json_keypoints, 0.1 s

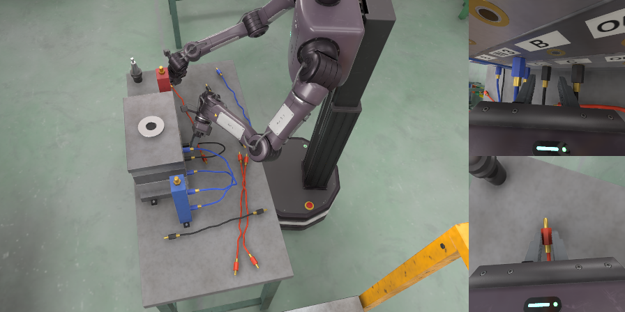R 641 -186 31, 34 -27 -90, -76 -65 -9, 16. L 492 211 85, 33 69 -64, 21 -72 -66, 38. Base. Camera 301 1028 1348, 1 -53 -85, -100 -5 1
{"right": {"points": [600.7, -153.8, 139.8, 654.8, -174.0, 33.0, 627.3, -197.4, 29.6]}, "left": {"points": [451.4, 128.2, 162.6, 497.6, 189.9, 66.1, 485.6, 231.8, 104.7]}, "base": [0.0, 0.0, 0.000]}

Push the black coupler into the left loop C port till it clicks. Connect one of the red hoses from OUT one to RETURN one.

{"right": {"points": [621.4, -195.7, 142.4, 669.9, -215.5, 34.0, 657.2, -231.4, 33.2]}, "left": {"points": [449.1, 94.0, 189.7, 498.0, 151.9, 92.3, 479.2, 195.4, 126.1]}}
